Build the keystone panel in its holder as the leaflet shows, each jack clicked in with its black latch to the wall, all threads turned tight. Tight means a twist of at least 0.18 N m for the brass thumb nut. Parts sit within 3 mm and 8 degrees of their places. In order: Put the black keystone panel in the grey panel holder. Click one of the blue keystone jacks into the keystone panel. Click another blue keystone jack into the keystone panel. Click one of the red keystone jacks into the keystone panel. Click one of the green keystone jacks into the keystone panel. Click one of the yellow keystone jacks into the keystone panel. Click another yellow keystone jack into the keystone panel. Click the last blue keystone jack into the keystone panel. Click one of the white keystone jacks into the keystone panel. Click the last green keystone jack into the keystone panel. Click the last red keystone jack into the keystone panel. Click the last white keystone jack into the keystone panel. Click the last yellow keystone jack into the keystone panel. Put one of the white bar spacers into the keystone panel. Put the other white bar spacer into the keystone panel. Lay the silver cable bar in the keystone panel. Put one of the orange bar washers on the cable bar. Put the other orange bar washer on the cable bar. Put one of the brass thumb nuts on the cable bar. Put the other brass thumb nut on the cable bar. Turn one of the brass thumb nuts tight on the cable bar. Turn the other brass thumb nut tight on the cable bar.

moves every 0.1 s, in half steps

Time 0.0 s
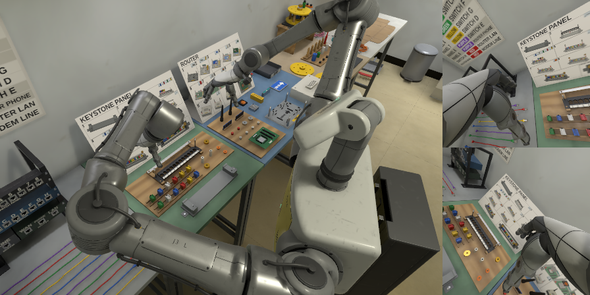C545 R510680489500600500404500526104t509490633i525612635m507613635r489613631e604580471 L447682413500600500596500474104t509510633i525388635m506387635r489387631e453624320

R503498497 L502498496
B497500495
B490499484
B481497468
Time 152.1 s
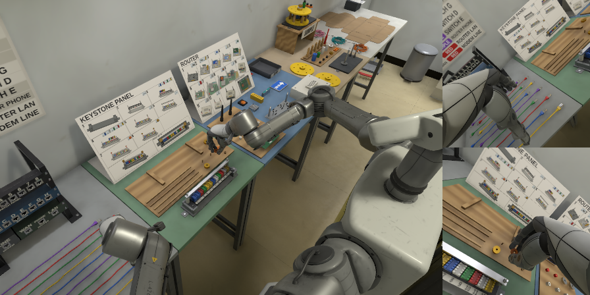C545 R505723462500600501423500564008t516537634i526562636m507562635r489546560e606673485 L443704350501600500563500422104t509510633i525388635m506387635r489387631e486634247

R451500396t500511496e412520458
R451498396t500511496e412518452
R451498396t500511496e413516446
R452500398t500511497e414512442
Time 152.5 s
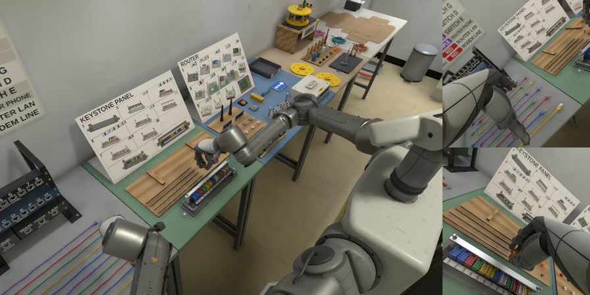C545 R494723440500600501423500564008t516538634i526562636m507562635r489546560e588676476 L443704350500600500563500422104t509510633i525388635m506387635r489387631e486634247

R454500399t499511497e419510438
R458498407t499511497e427508439
R461498417t499511496e437506441
R471502434t499511496e452506452
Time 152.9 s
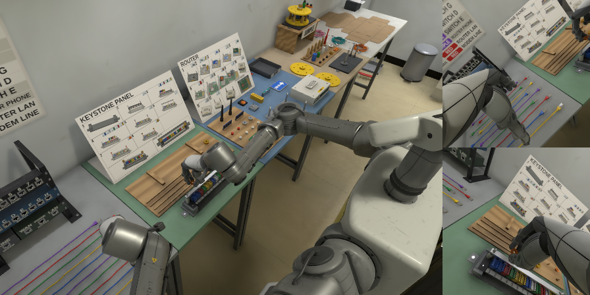C545 R484723421501600501423500564008t516537634i526562636m507562635r489546560e572678463 L443704350501600500563500422104t509510633i525388635m506387635r489387631e486634247

R480508453t499511496e467506463
R490512474t499511497
R496514490t499511497
Rt499511497
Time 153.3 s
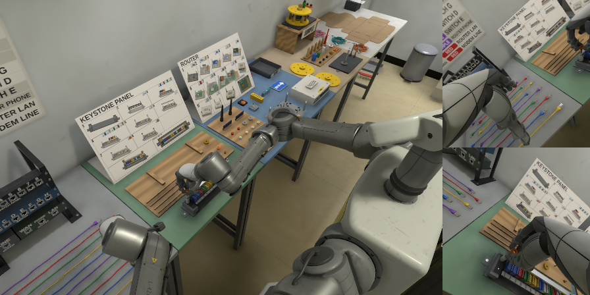C545 R481726414500600501423500564008t516537634i526562636m507562635r489546560e567679458 L443704350501600500563500422104t509510633i525388635m506387635r489387631e486634247

R503502500t499511496
Rt499511496
Rt499511496
Rt499511497
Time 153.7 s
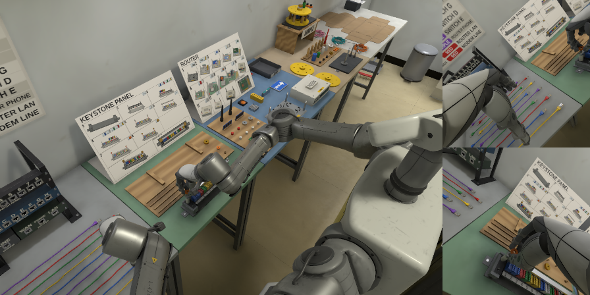C545 R481726414500600501423500564008t516537633i526562636m507562635r489546560e568680457 L443704350501600500563500422104t509510633i525388635m506387635r489387631e486634247

R506498500498500504500t499511497
R507500499497500508500t499511497
R507502499t499511496
R504506502t499511496
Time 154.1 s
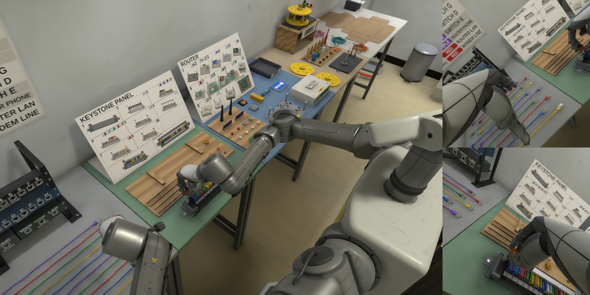C545 R481727413497600499423498564008t516537634i526562636m507562635r489546560e569681458 L443704350501600500563500422104t509510633i525388635m506387635r489387631e486634247

R501506501t498511496
R501506499t498511497
R503504500t498511497
Rt498511497
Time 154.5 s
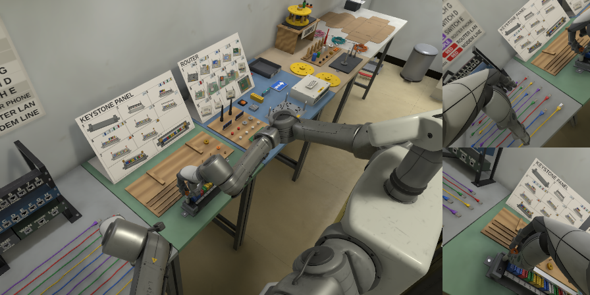C545 R481728414497600499423498564008t516537634i526562636m507562635r489546560e569682458 L443704350501600500563500422104t509510633i525388635m506387635r489387631e486634247

R503502500t498511497
R503500500t500506498
Rt499499501i500500501m500501501
Rt499500500i500500501m500500501
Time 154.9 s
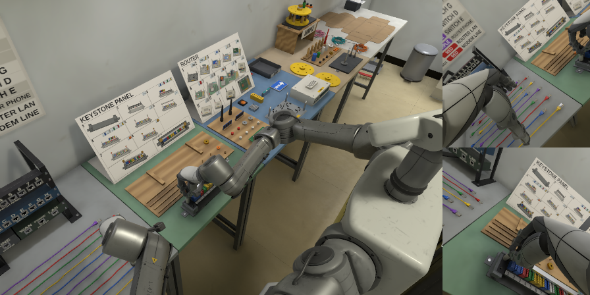C545 R481728413497600499423498564000t518544632i525557634m506557633r489546560e569682458 L443704350501600500563500422104t509510633i525388635m506387635r489387631e486634247

Rt499501500i500499500
Rt499500500r500500501
Rr500500502
R503498503r500499502
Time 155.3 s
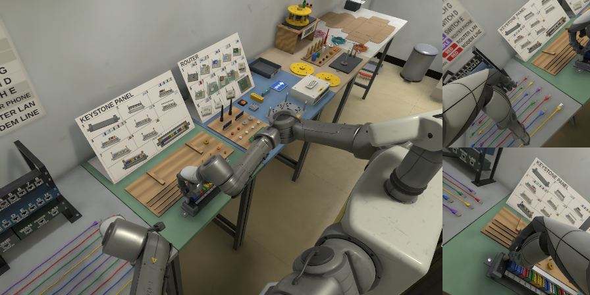C545 R481728414497600499423498564000t517543633i525556635m506557634r489546561e569682458 L443704350501600500563500422104t509510633i525388635m506387635r489387631e486634247

Rr500499502
hold
hold
Rt499500500i500501500m500501500r500500501
Rt499496501i500505501m500505501r500499504
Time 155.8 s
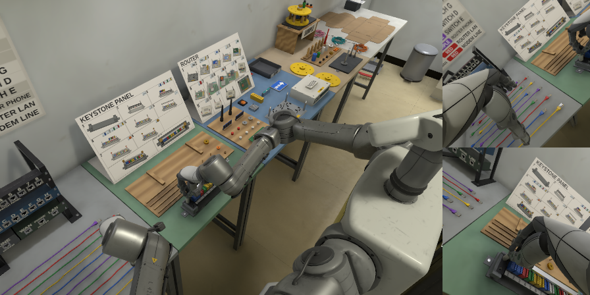C545 R481728414497600499423498564000t517543633i525556634m506557634r489545563e570682458 L443704350501600500563500422104t509510633i525388635m506387635r489387631e486634247

Rt498491501i501510501m500510501r500498507
R503498500t498491501i501511501m500510501r500498507
Ri500507500
Rr500500502
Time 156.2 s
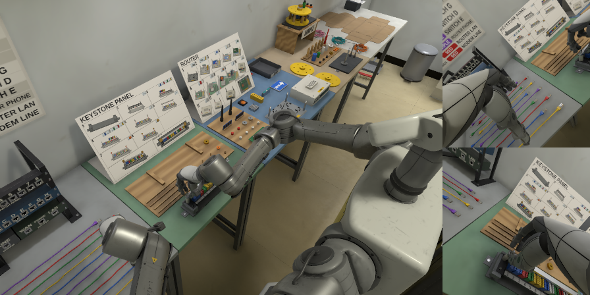C545 R481728414497600499423498564018t516534634i526568635m506568635r489543571e570682458 L443704350501600500563500422104t509510633i525388635m506387635r489387631e486634247

hold
hold
R503492500
R503482500
R503470500
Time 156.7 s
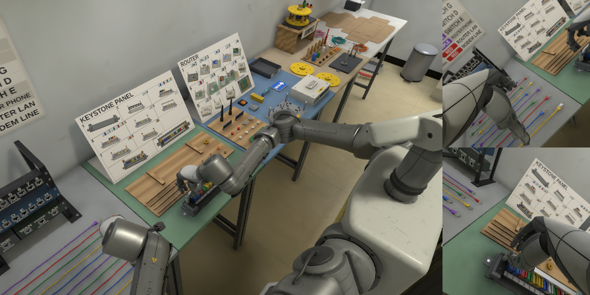C545 R481727414497600499423498564019t516533634i525568635m506569635r489543572e569682458 L443704350501600500563500422104t509510633i525388635m506387635r489387631e486634247

R503462500
R503464500
R503474500
R503486500
